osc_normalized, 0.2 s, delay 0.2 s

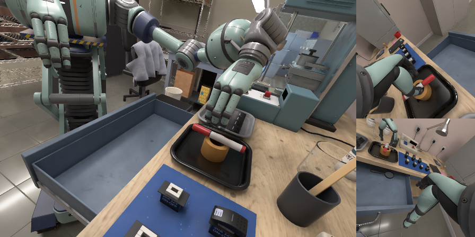R 432 41 307, 4 0 -100, 98 21 4, 96, tips 15 -12 123, 21 106 124, 4 106 125, -13 107 122. L 647 374 257, 1 0 -100, -54 84 -1, 36, tips 15 -21 124, 21 -72 126, 4 -72 126, -13 -73 122. Camera 903 140 431, -76 40 -52, 36 92 18

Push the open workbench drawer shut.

[-0.086, -0.020, -0.158, -0.010, -0.029, 0.219, -1.00, 0.000, 0.000, 0.000, 0.000, 0.000, 0.000, 0.000, 0.000, 0.000, 0.000, 0.000, 0.000, -0.137, -0.034, 0.055, 0.000, 0.000, 0.000, 0.25, 0.000, 0.000, 0.000, 0.000, 0.000, 0.000, 0.000, 0.000, 0.000, 0.000, 0.000, 0.000]
